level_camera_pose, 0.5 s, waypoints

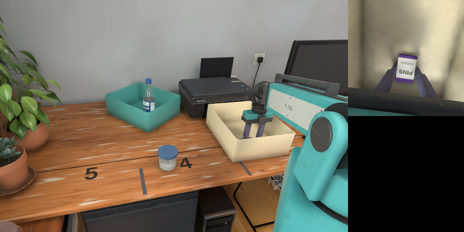R 388 599 840, 0 100 0, 98 0 22, 54. Camera 622, 1 49 87, 100 -3 0
R597650460500600500598500522054

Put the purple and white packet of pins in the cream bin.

R597650460500600500598500522078
